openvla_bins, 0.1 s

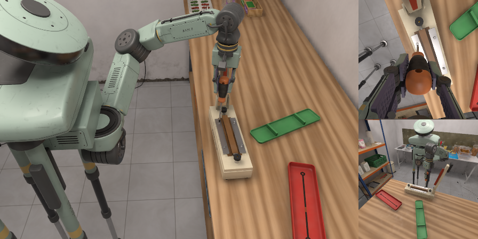R 151 -113 1070, 1 74 68, 96 18 -22, 31. Base. Camera 889, -1 -73 -68

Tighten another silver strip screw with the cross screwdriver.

128 128 128 127 99 101 46 128 128 128
